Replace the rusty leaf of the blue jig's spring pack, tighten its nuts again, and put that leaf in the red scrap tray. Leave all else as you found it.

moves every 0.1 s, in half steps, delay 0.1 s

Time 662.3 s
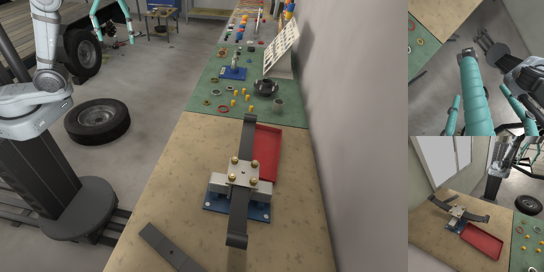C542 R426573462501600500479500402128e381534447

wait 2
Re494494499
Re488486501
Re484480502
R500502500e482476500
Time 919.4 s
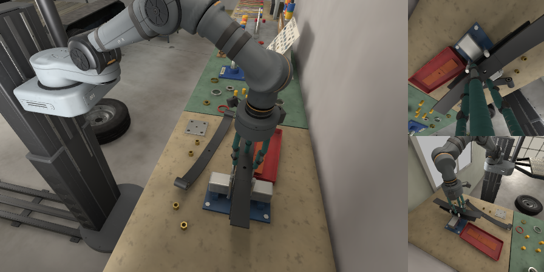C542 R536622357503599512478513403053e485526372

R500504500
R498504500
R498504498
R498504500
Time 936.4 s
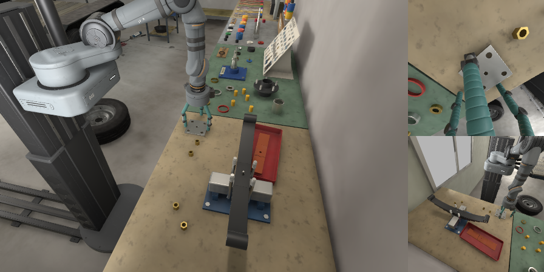C542 R499664450502600509478509403110e486533443

hold
hold
hold
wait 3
R502484500
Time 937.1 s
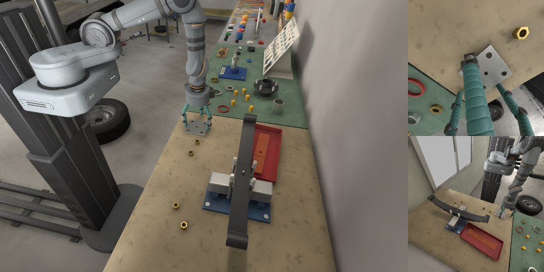C542 R499664450502600509478509403110e486533443

R505466493
R510444473
R518434451
R524432435
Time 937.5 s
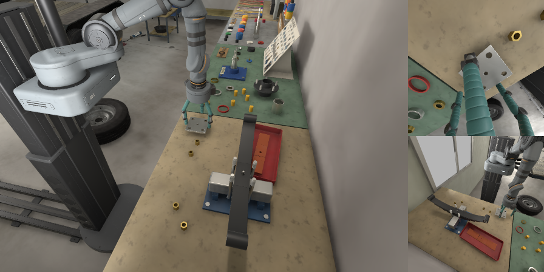C542 R501658448502600509478509403110e486526441

R526434426500500502500
R526432426
R526432426
R528432424
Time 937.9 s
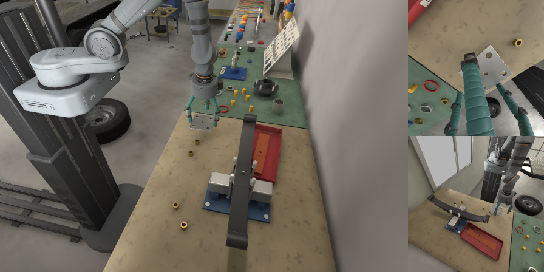C542 R507643433502599510478510403110e484514425

R530432423
R532432423
R532432425
R533432427
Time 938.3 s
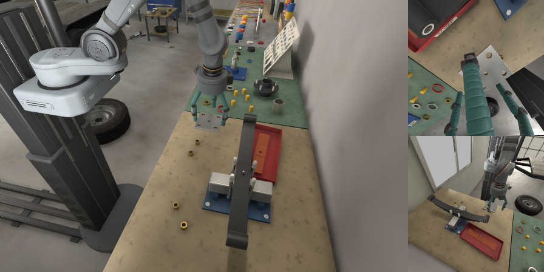C542 R513628416502600510478510403110e478506412

R532434425
R533440421
R534448416
R536464414
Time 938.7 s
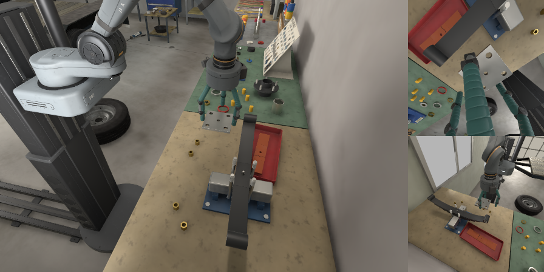C542 R521613397502600510478510403110e473504399

R537482412
R539498409
R538510407
R537520410
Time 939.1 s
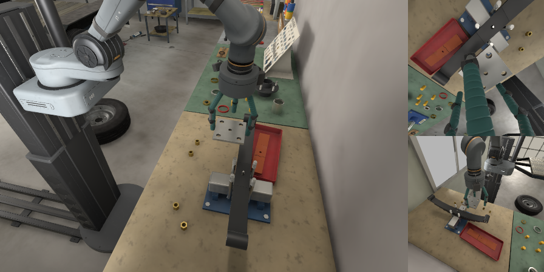C542 R528610377501599510478510403110e479511386

R536528414
R530532432
R522532452
R513526475
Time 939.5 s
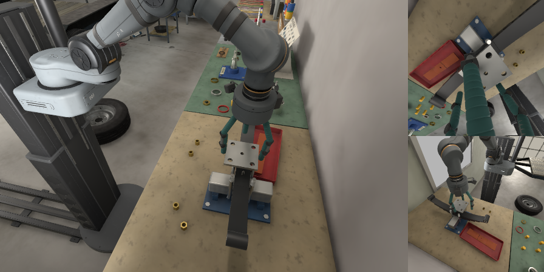C542 R535616361501599510478510403110e484520376

R506520490
R502508500
R500500500
hold
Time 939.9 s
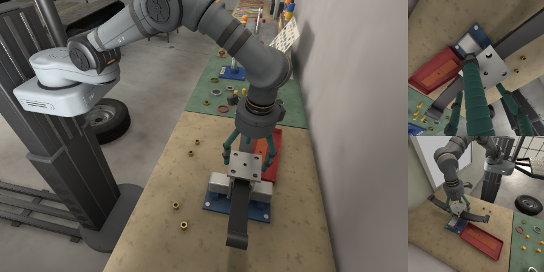C542 R536622358502600510478510403110e486525374

hold
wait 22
R498498500498500500500
R498500498498498500500
R498504498
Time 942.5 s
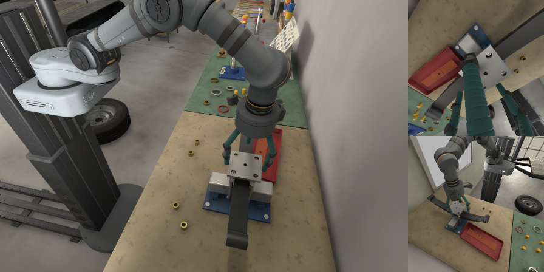C542 R536622358502600509478510403110e486525374

R498506498
R500508500
R500508500
R500508500
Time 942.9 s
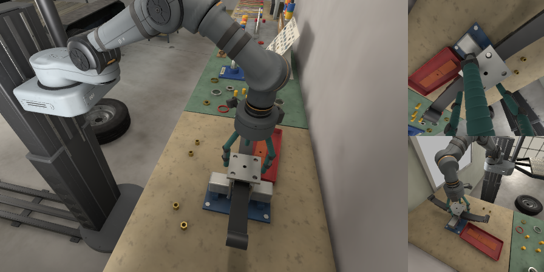C542 R536624357502600509479509403110e486526374

R500508500
R500508500
R500506500
R500506500
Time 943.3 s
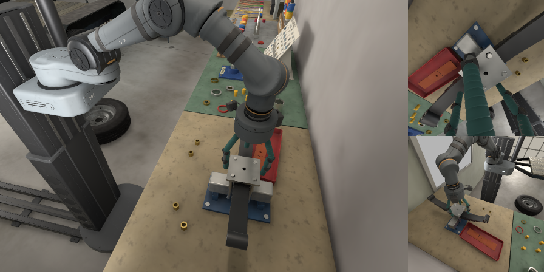C542 R536627357502600509479509403110e487527373

R500508500
R500508500
R500508500
R500508500
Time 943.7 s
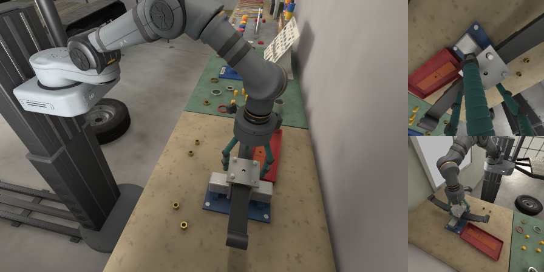C542 R536629357502600509479509403110e487528373

R500508500
R500506500
hold
hold
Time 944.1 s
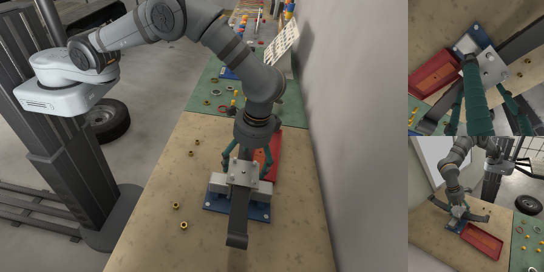C542 R536630357502600509479509403110e488529373

hold
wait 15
R500504500500500500513
hold
hold
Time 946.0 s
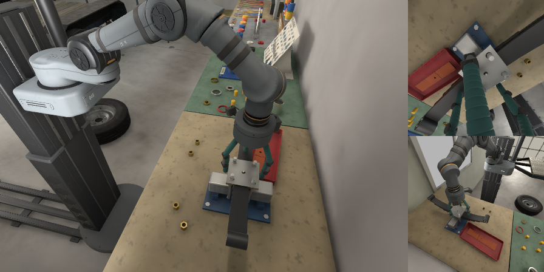C542 R536631357502600509479509403110e488529373

hold
hold
hold
R500494500
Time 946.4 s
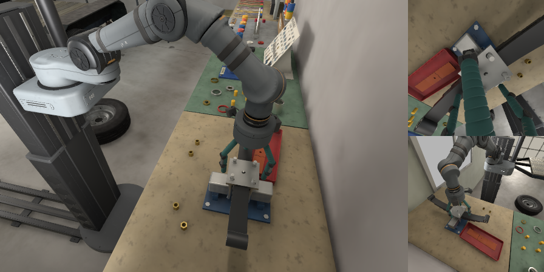C542 R536631358502600509479509403123e488529373

R500478500
R498458498
R498442498
R495440497500498500460
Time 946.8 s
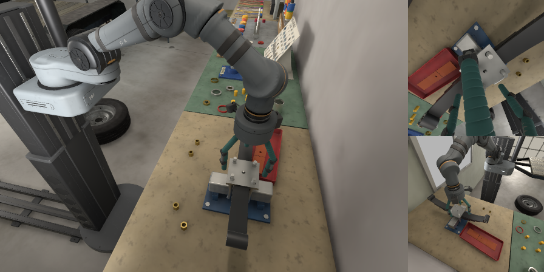C542 R536626357502600509479509403123e487526374

R485460489500496502460
R468482478498492502460
R446494461498482500460
R429498449498474500460
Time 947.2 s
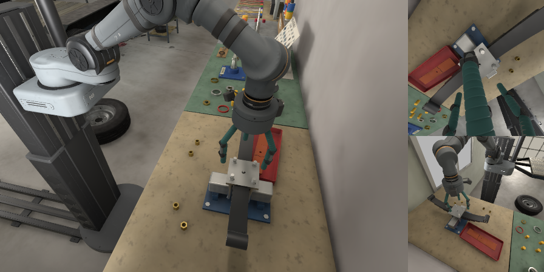C542 R533617355501600508482508402112e483521373

R424500446498472500460
R431502450498474500460
R444508460498478502460
R451516464498480502460
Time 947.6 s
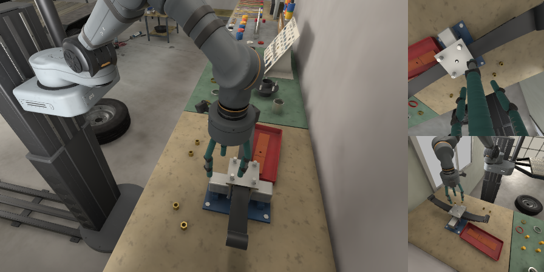C542 R517617344501600506502506400076e474513367

R444534460496476501467
R436550455496470499500
R441560458498470500500
R451568464498470500500
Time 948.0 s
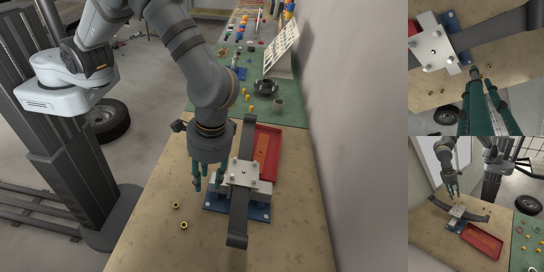C542 R504624335500600504521504402040e469513360

R458582470496468499500
R463588474496468499500
R468584477498474498500
R472570478498480498500
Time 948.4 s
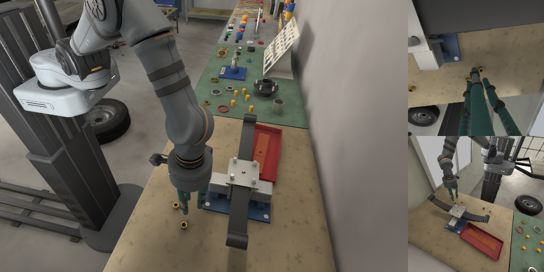C542 R494644327499600501546502411034e470523348

R480548484498490498500
R488530492
R493514497
hold
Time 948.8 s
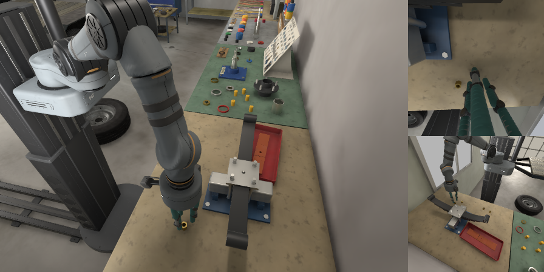C542 R490653324500600501552500415034e470528345

hold
R502498500500498500500
hold
hold
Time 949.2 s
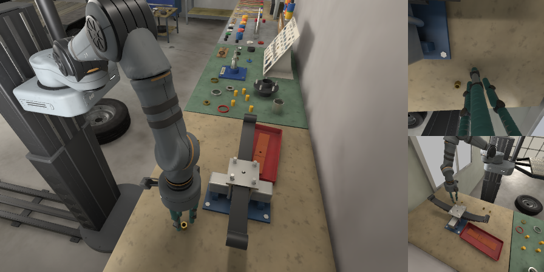C542 R489654324500600500553500415034e470528344

R500512500
R500524500
R500534500
R500536500
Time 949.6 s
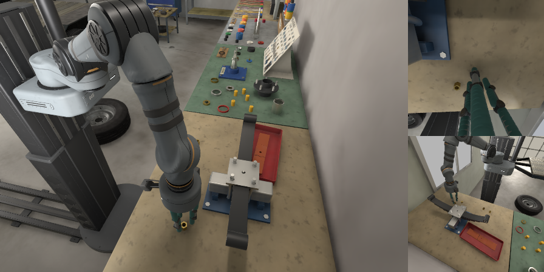C542 R490656324500600500553500415034e471530344

R500530500
R500520500
R500510500
hold
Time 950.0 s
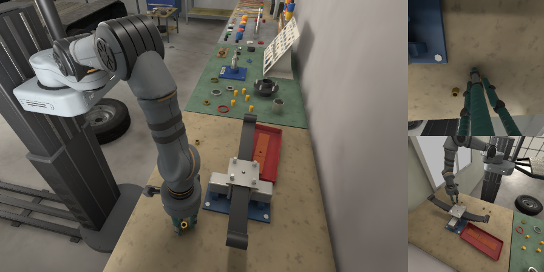C542 R490663324500600500553500415034e472535342

hold
R500500500500500500475
hold
hold
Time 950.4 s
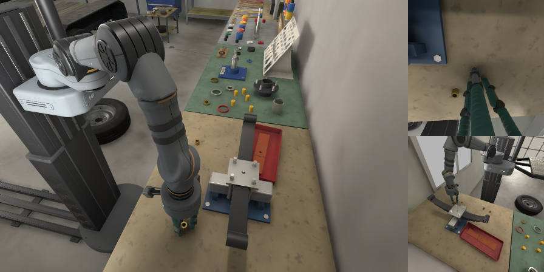C542 R490663324500600500553500415031e472536342

hold
hold
hold
hold
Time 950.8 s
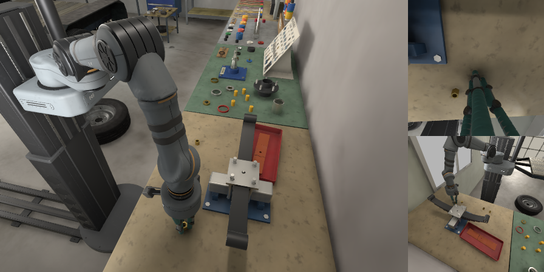C542 R490663324500600500553500415018e472536342

hold
hold
hold
R502480500
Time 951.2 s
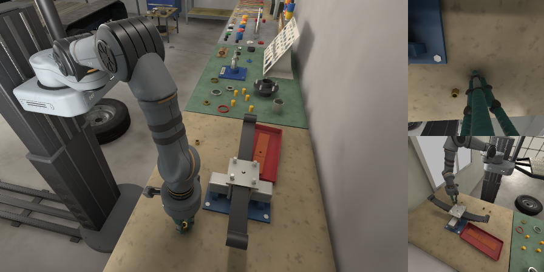C542 R490663324500600500553500415018e472536342

R504458501500496500500
R509438504500484500500
R516428507500474500500
R523428509500466502500
